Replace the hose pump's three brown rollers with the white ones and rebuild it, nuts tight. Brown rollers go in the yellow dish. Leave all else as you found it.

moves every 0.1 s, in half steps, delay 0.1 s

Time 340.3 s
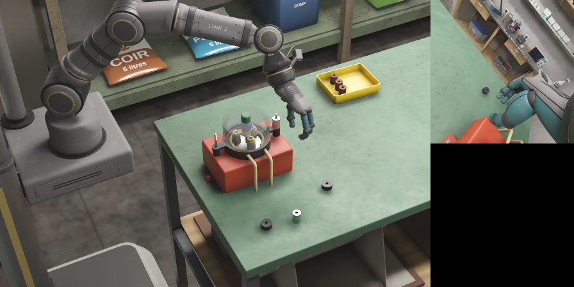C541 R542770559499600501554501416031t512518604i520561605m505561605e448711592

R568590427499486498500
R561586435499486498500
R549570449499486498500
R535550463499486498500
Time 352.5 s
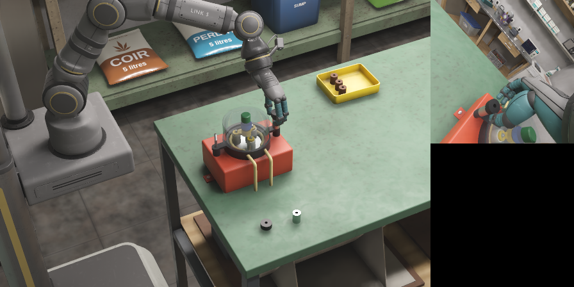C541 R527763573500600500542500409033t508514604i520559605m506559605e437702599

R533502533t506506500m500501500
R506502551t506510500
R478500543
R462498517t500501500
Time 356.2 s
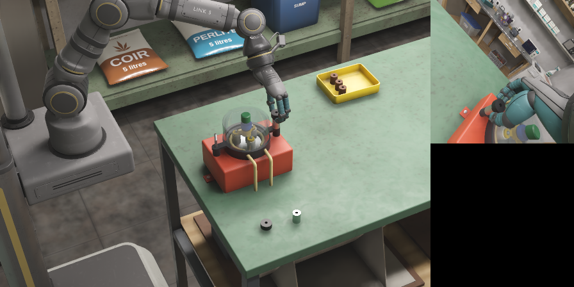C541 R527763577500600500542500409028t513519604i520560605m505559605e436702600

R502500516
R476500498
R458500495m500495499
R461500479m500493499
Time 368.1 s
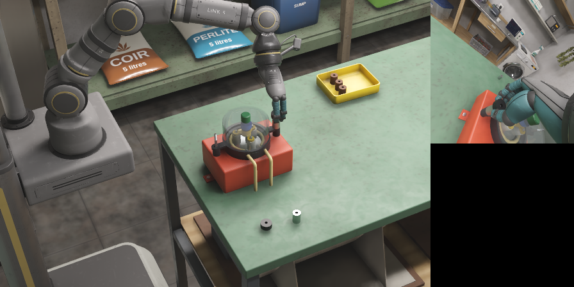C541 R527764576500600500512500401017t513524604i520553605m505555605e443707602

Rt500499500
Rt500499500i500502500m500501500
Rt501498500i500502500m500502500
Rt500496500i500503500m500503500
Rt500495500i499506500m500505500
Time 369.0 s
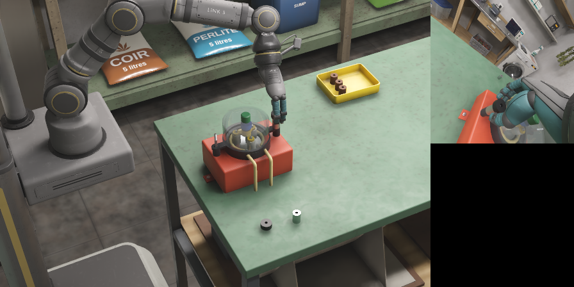C541 R526764576500600500511500401030t512518604i520560606m505561605e443707602

R499500498500436500500
R499498498500404500500
R499498498500388500500
R498498501502382499500
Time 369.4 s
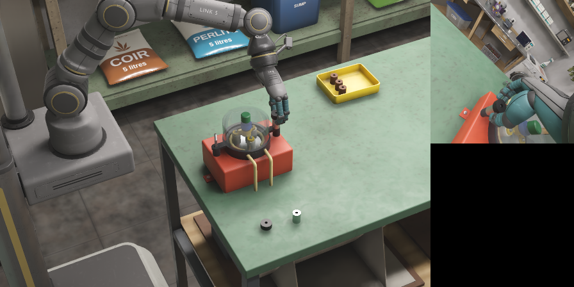C541 R526764576499600500544500410030t512518604i520560606m505561605e434700599

R498498501502380499500
R500498500500406497500
R502496499498442497500
hold
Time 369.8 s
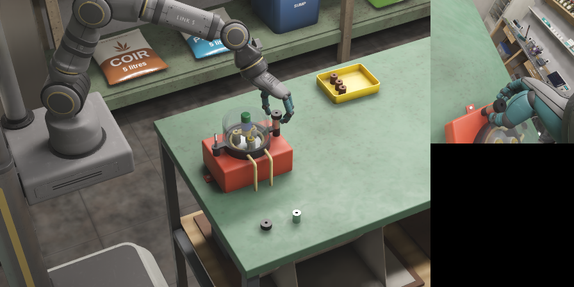C541 R526764576499600501587501451030t512518604i520560606m505561605e427696594

hold
hold
hold
Rt500504500i500495500m500496500
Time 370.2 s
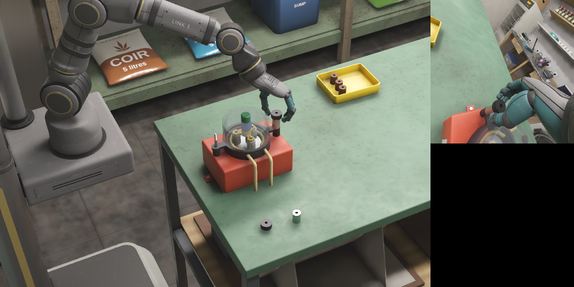C541 R526764576500600500590500457030t512518604i520560606m505561605e426696593

Rt500505500i500494500m500495500
Ri500494500m500495500
Rt500504501i500494500m500495500
Rt500499500m500495500
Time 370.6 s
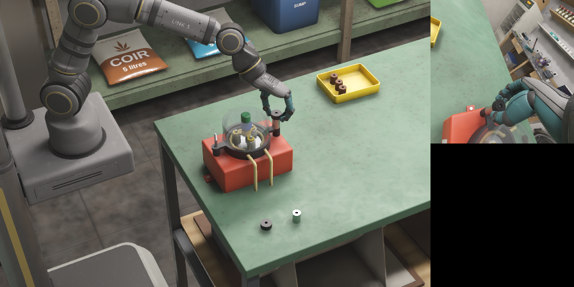C541 R526764576500600500590500457020t512521605i520553606m505555606e426696593

Rt500502499i500497499m500499499
Rt501514496i499493497m500494497
Rt503524492i498489496m500490495
R500500500t503527489i498486495m499488494
hold
R502500499500504500500t503526490i497485495m499487495
R502500499500518500500m500487495
R502500499500532500500
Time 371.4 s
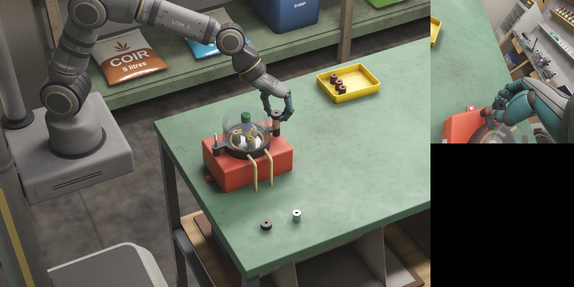C541 R526764576500600500590500456016t512524604i520552605m504554605e426696594

R502500499500544500500t504527489
R500500497500548500500
R500500497500550500500
R499500498500550500500t509527489m500486494
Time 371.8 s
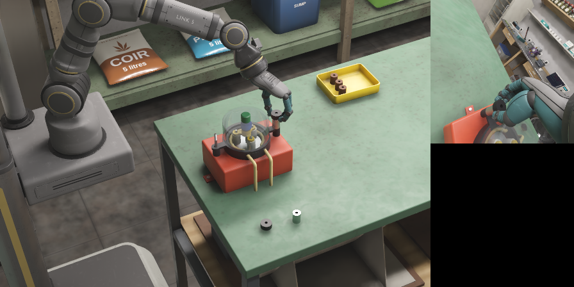C541 R527764576500600500578500437016t508524604i520551605m505555605e429697596

R498500497500550500500
R496500495500548500500
R496500495500540500500
R495500496500530500500
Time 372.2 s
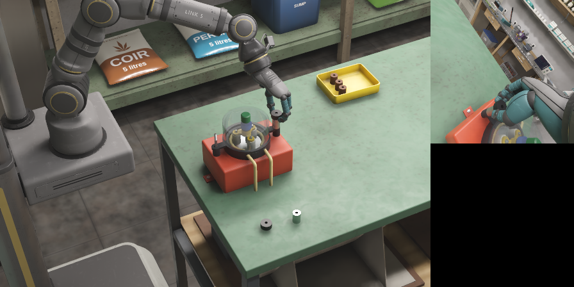C541 R527764577501600500559500419015t511525604i520550605m506556606e433699599

R495500496498522501500i498489495m499484493
R495500496500520503500
R499498498500500500500
hold
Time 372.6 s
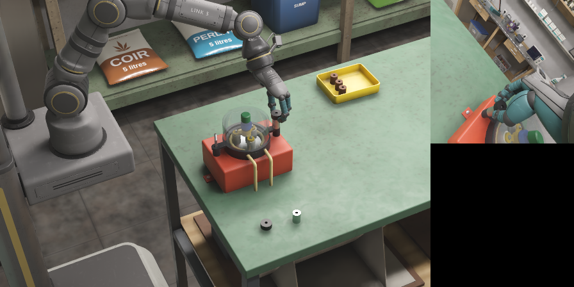C541 R527764577501600500549500413015t510525604i521549605m507556606e435700600

Rt510526489i497490496m497483492
hold
hold
R499498498500500500500t502524490i498489496m500481492
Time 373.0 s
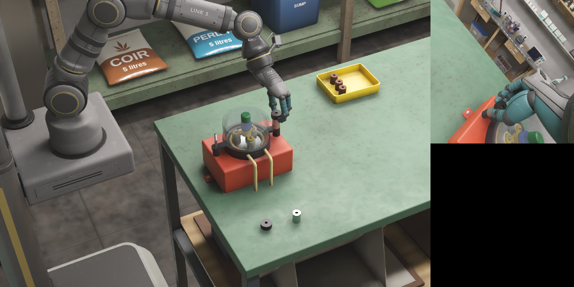C541 R528764577501600500552499414007t519532602i519547604m504555605e434700600

R496498501t495515493i499490496m501485494
Rt494509496i499490496m500486494
Ri498489496
Rt495510496m498485494
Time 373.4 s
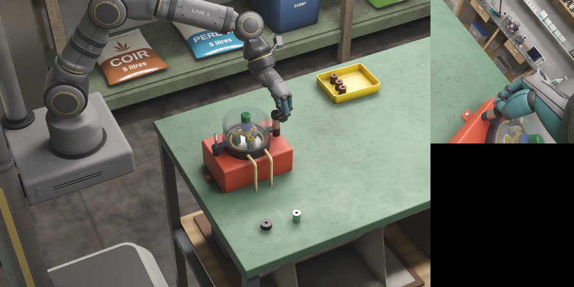C541 R528764576502600500552499414000t522542599i519546605m505552605e434700600

Rt495506497i498491496m499488495
Rt493495502i500500499m500496498
Rt491482505i501510501m500504500
Rt491478505i501512501m500506500
Rt489474505m500506500
Rt487472505m500504500
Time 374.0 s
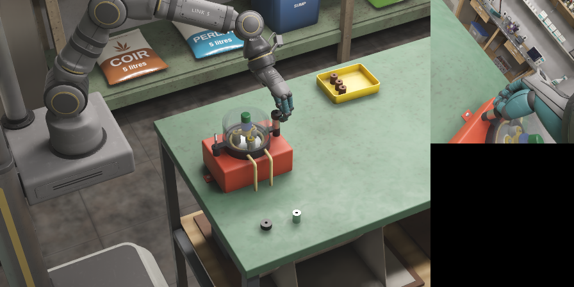C541 R528763577501600500551499414017t518528603i520557606m506558605e434700600

Rt489480502m500501500
Rt498497501i500499500
R500488500t502506500i500499500
R499468498t504507500
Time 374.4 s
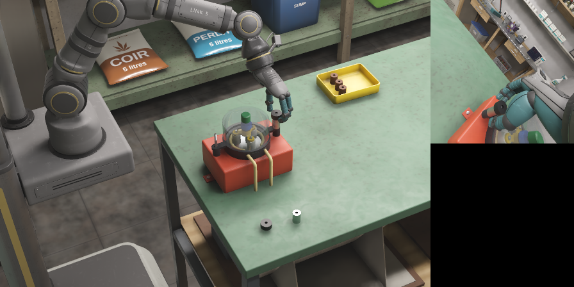C541 R527764577501600500552499414033t509513605i520558606m506559605e434700600

R498452491t503506500
R500444480
R504460454
R511488423501498502500
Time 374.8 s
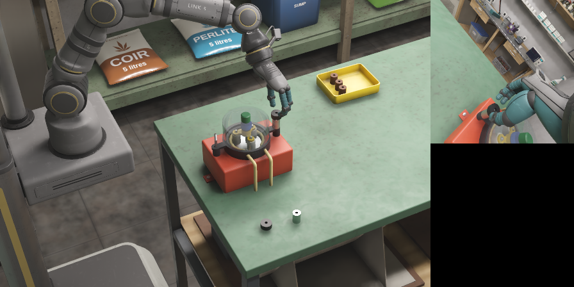C541 R527756574501600500552499414026t513520605i520558606m506559605e433699599

R515520395
R518544380
R516558374
R516566374
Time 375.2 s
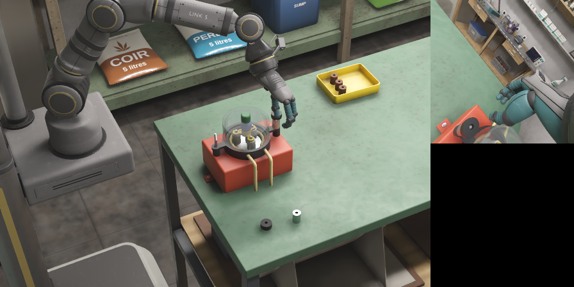C541 R529759559500600501552500415025t513521605i520558606m506559605e437702593

R516572377
R516576377
R516578381498500501500
R514578388
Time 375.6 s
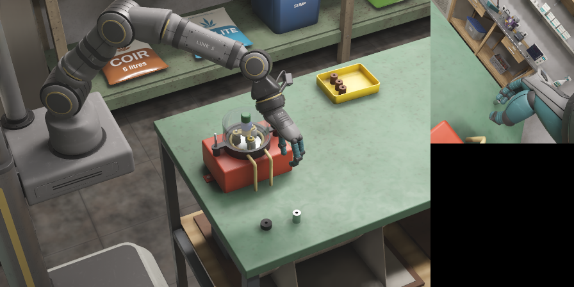C541 R532772536500600501552501415025t513521605i520558606m506559605e445709585

R512570405
R509556427499498498500
R506538452
hold
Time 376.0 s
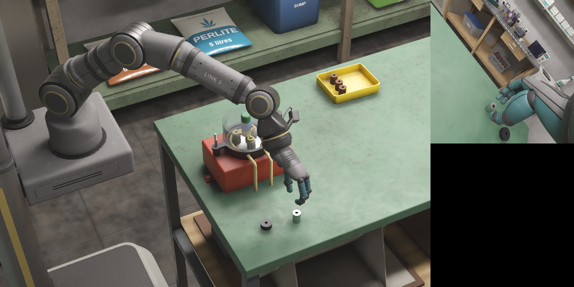C541 R534782524500600500553500415025t513521605i520558606m506559605e449717578

R501508492500500500500
hold
R500500500
hold
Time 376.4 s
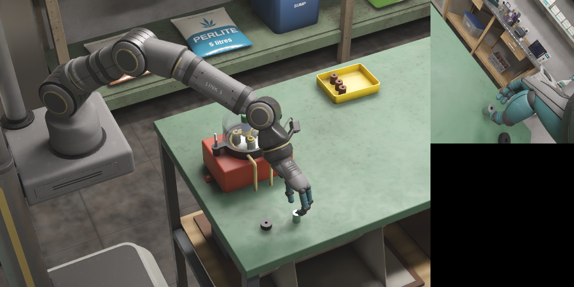C541 R534784522500600500553500415025t513521605i520558606m506559605e450718578

R500504500
R501518502
R503536500
R503548500
R501548502
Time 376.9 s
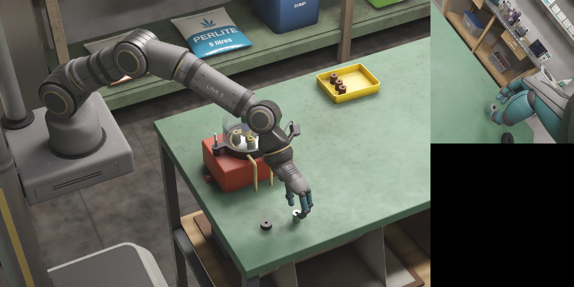C541 R534788522500600500553500415025t513521605i520558606m506559605e451720577

R500532500
R500518500
R500506500
Rt500504500i500496500m500496500
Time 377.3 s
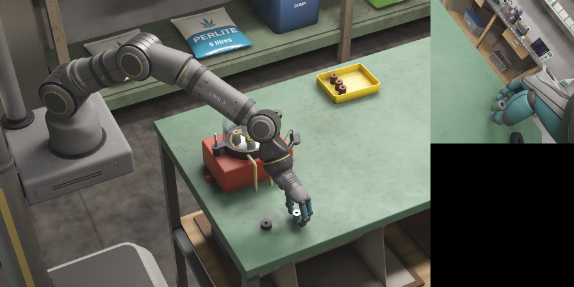C541 R534792522500600500553500415025t513521605i520558606m506559605e452721577

Rt500506500i500494500m500495500
Ri500494500m500494500
Rt500506500i500494500m500494500
Rt500506500i500494500m500494500
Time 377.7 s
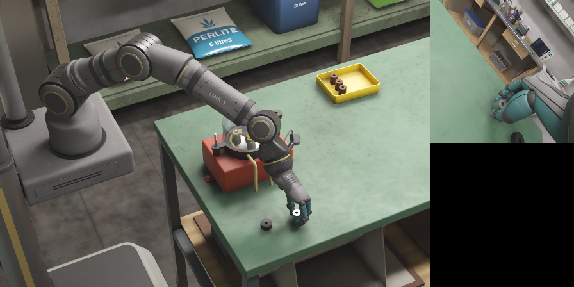C541 R534792522500600500553500415013t513526605i520551606m506552606e452721577

Rt500501500i500494500m500499500
Rt500505498i499498499m500498499
Rt501510496i499497498m499496497
Rt501512496
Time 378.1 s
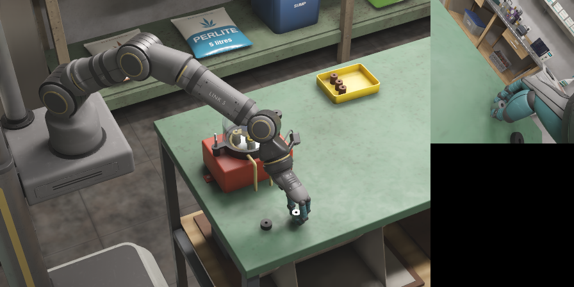C541 R534792522500600500553500415011t513527605i520549606m505552606e452721577

Rt501510497i499496498m500495498
hold
hold
R497478502499502498500
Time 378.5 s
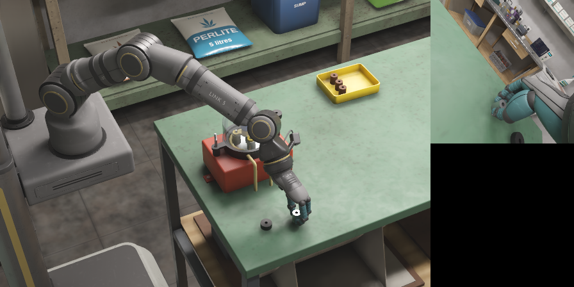C541 R534792522500600500553500415011t513528604i520550605m506552606e452721577

R490456510
R473428524500504500500
R453408541500506500500
R436398557500506500500e428412541
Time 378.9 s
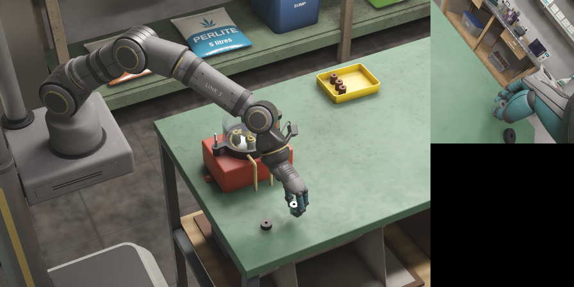C541 R531783525500600500551500414011t513528604i520550605m506552606e448714581

R424396569500506500500i499495499m499494498
R416400575501506502500t501511497
R410406580501506502500t501512496i499494498m499493497
R405412584500506503500
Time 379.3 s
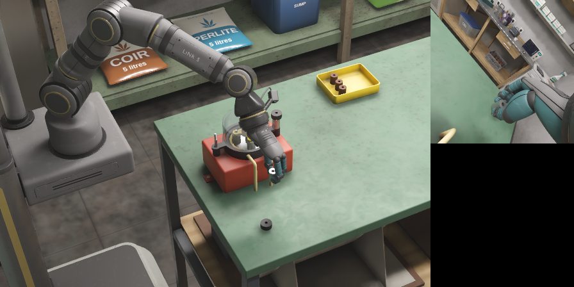C541 R518767536501600500548499412010t513528604i520550606m505551606e433700588

R402418586500506503500
R399428588501506502500
R399440588501506502500
R404466585501508502500
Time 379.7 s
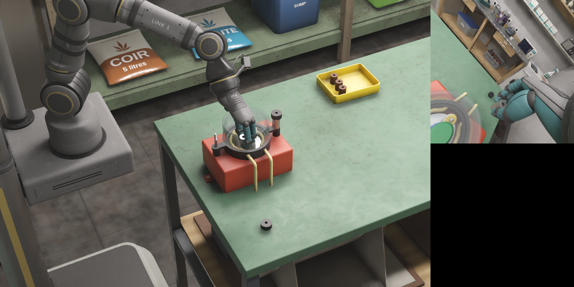C541 R502755550501600500546499411010t513528604i520549605m505551605e414692594

R415492573501508502500
R442518553
R466532531500506503500
R485528514
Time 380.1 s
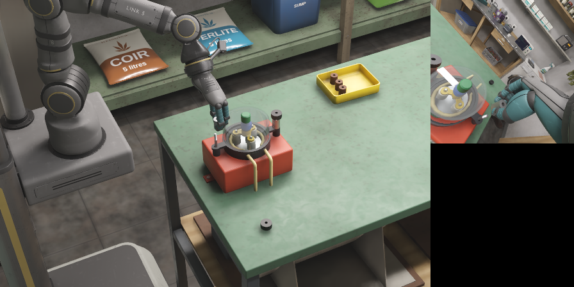C541 R491756560500600500542500409010t513528604i520549605m505551605e402691596

R496518505
hold
hold
hold
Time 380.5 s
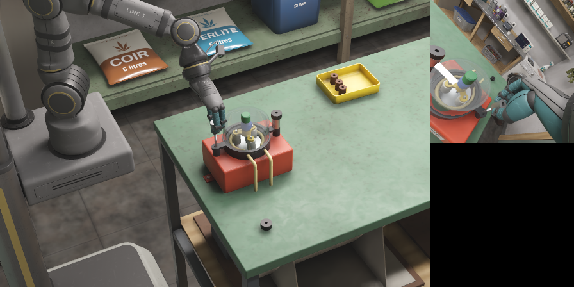C541 R491758560500600500541500409010t513528604i520549605m505551605e403691596

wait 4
R503500500
hold
hold
R502500499t500512496i499494498
R503504498
R503508498502500499500
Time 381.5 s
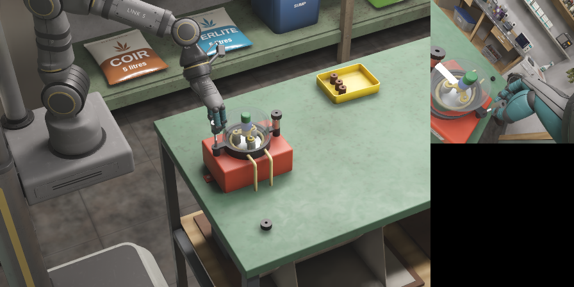C541 R491758560500600500541500409010t512528604i520549605m505551605e403691596

R502510499
R502512499
R500514500
R500516500
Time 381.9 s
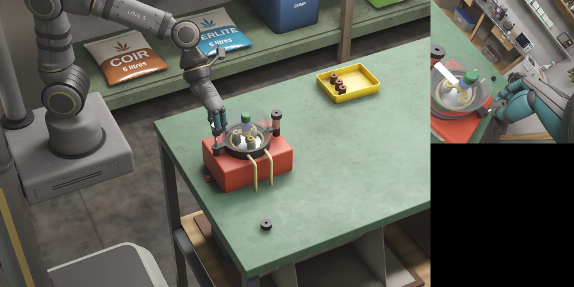C541 R491760560500600500541500409009t512528604i520549605m505551605e403691596

R500516500
R503516500
R503514500
R502514499
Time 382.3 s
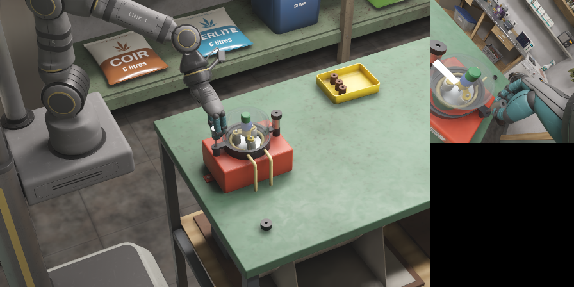C541 R491763560500600500541500409009t512528604i520549605m505551605e404691596

R502514499
R502514499
R502516499
R502516499
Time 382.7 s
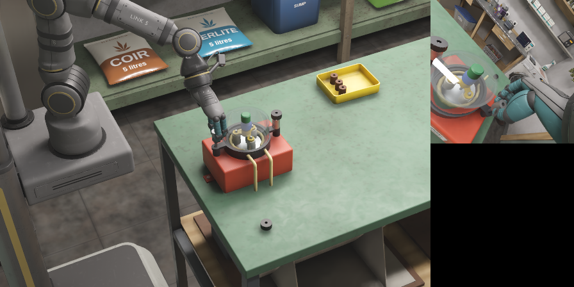C541 R491764560500600500541500409009t512528604i520549605m505551605e405691596

R502516499
R502514499t502512497i498494498
R502514499
R502514499
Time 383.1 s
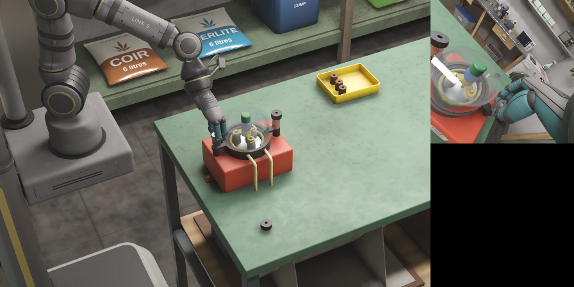C541 R491767560500600500541500409010t512528605i520549605m505551605e406691596

R503516500
hold
R500508500
hold
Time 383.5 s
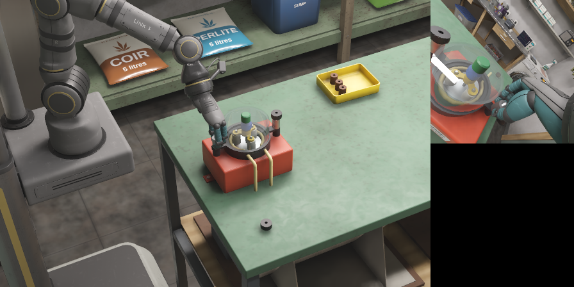C541 R491769560500600500541500409010t512528605i520549605m505551605e407691596

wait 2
R503502500
Rt502509497i499495498m500496498
Rt501503499i500498499m500499499
Rt500499500i500501500m500501500
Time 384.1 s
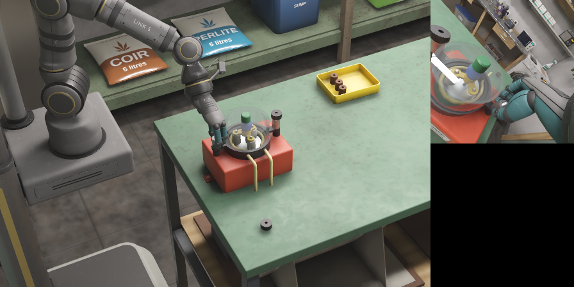C541 R491769560500600500541500409010t512527605i520549605m505551605e407691596

Rt500499500i500501500m500501500
Rt500498500i500502500m500502500
Rt500498500i500503500m500502500
Rt500497500i500504500m500504500
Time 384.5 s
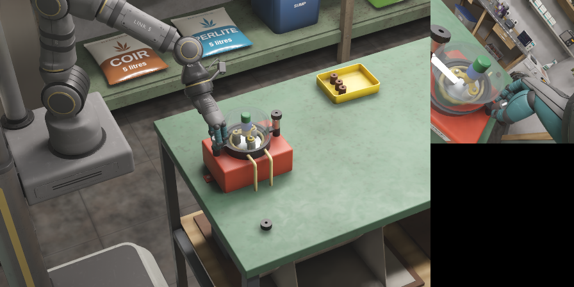C541 R491769560500600500541500409015t512525605i520552605m505553605e407691596

Rm500502500
hold
Rt501500500i500501500
R500496500m501500500
R500478500
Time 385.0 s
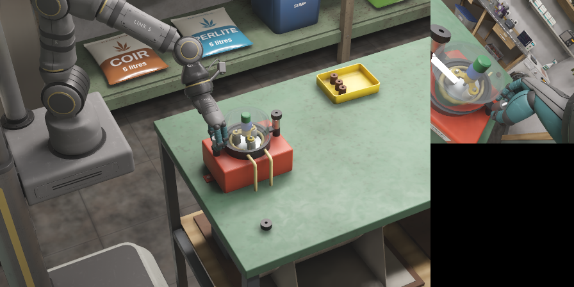C541 R491769560500600500541500409020t512523605i520555605m505555605e407691596

R502456499
R502434499
R505426494t500498500i500503500m500502500
R519444472t500494500i500506500m500506500
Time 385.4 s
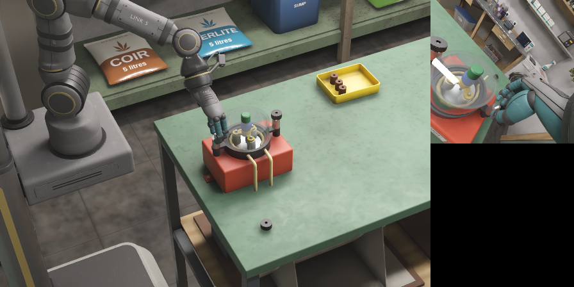C541 R491761560501600500541500409020t513523605i520555605m506556605e404691596

R535472447
R551510420
R562538401
R568558392
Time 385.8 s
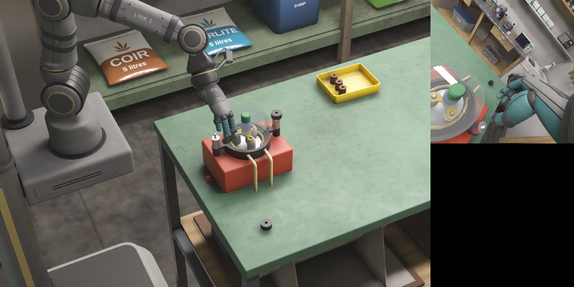C541 R499760547500600501541501409031t512517605i520561605m506561605e412692595

R570570388
R568578389
R568584392
R563588398
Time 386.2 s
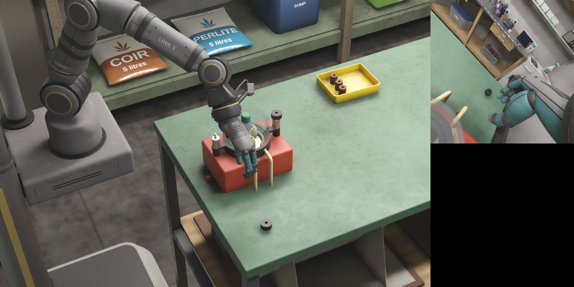C541 R509771532499600501541501409031t512517605i520561605m506561605e430699589

R557588407e581566442
R545576427
R532562450
R519540472
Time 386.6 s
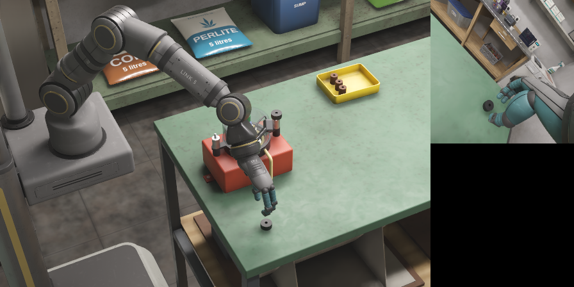C541 R517783519500600501541501409031t512517605i520561605m506561605e441708581

hold
hold
hold
hold
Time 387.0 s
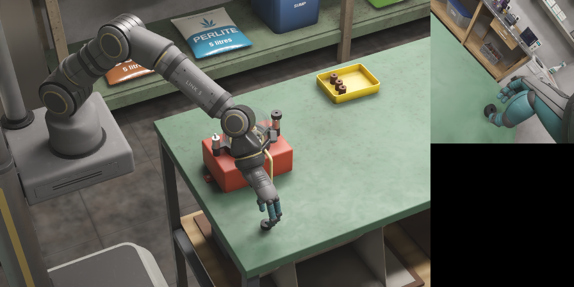C541 R518786517500600500541500409031t512517605i520561605m506561605e443710579

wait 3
R498498501
hold
hold
R500500500498500501500
hold
hold
R501516502
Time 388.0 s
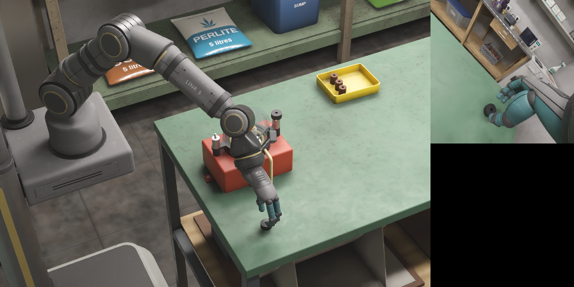C541 R518786517500600500541500409031t512517605i520561605m506561605e443710580

R498532501
R498544501
R498542501
R500530500
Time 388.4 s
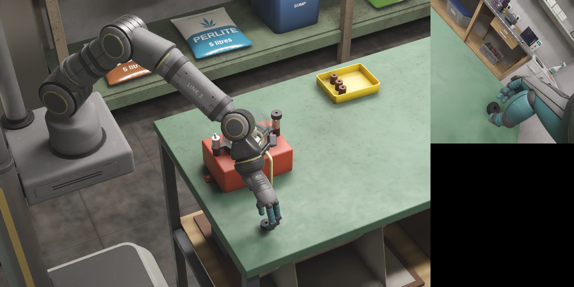C541 R517791517500600500541500409031t512517605i520561605m506561605e445712580

hold
hold
Rt500505500i500498500m500498500
Rt500507500i500495500m500495500
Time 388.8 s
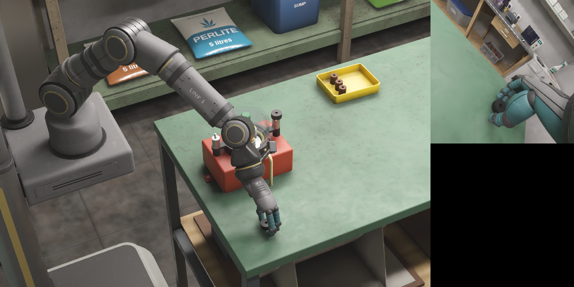C541 R517793517500600500541500409031t512517605i520561605m506561605e446712580

hold
R500502500t500507499i500495500m500495500
Rt500506499i500495500m500495500
Rt500501500i500495500m499500500
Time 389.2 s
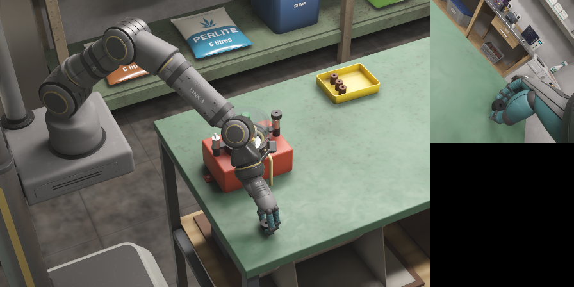C541 R517793517500600500541500409020t512523605i520555605m506556605e445712580

Rt501504499i500499499m500499499
Rt501508498i499498499m500497499
Rt501509498
Ri499497499
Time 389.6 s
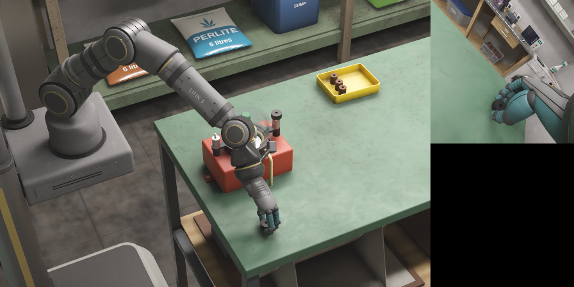C541 R517793517500600500541500409019t513523605i520555605m505556605e445712580

hold
Ri500496499m500496499
hold
hold
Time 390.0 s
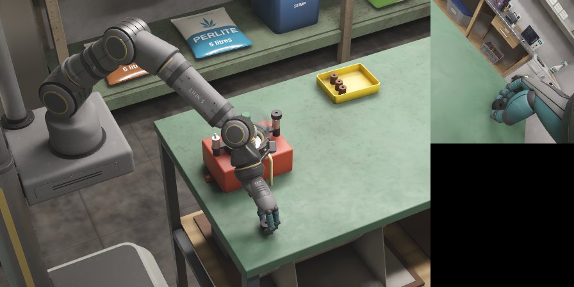C541 R517793517500600500541500409019t513524605i520555605m505555605e445712580

R498482504
R495460509
R484430528
R471410550
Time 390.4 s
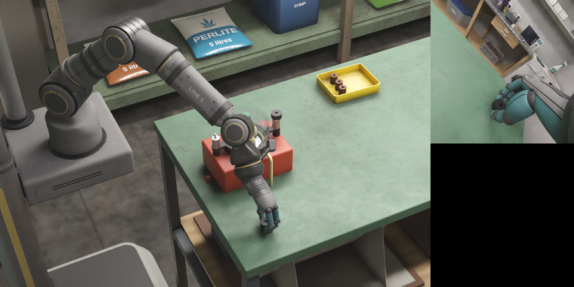C541 R517790518500600500541500409019t513524605i520555605m506555605e443710581

R458400570
R450398582
R443402590
R440406595
